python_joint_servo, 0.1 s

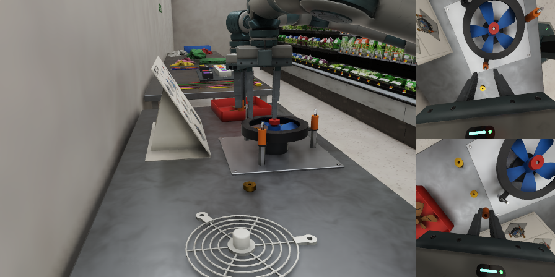R joints 108 24 -108 78 -72 83 61, 699 -144 936, 0 0 -100, 18 98 1, 20. L joints 112 30 -101 101 -72 86 -9, 587 121 973, 0 0 -100, -98 -21 0, 47. Torso joints 592. Camera 469 959 1189, 29 -90 -32, -96 -29 -3
right.servo_j([1.890, 0.417, -1.883, 1.367, -1.251, 1.454, 1.062])
right.gripper.move(0.020)
left.servo_j([1.946, 0.524, -1.760, 1.771, -1.259, 1.509, -0.155])
left.gripper.move(0.047)
torso.move(0.592)

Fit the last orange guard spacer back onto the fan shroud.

right.servo_j([1.973, 0.366, -1.852, 1.383, -1.182, 1.513, 1.243])
right.gripper.move(0.000)
left.servo_j([1.963, 0.655, -1.787, 1.817, -1.270, 1.521, -0.110])
